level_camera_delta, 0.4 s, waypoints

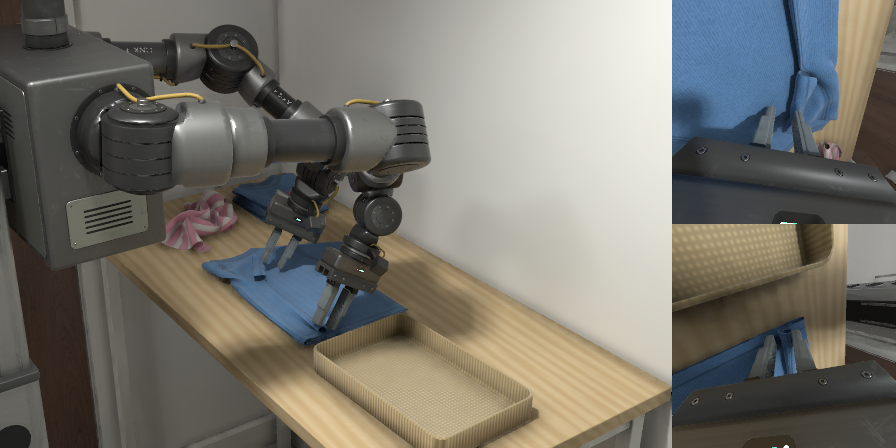R -19 836 1464, -43 85 -30, -70 -53 -48, 24. L -124 835 1706, -45 89 -2, -89 -45 -4, 24. Base. Camera 867, 0 41 91, 100 0 0

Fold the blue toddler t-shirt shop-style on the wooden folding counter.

R498501500513500482513 L481497495501497481517 B500500500
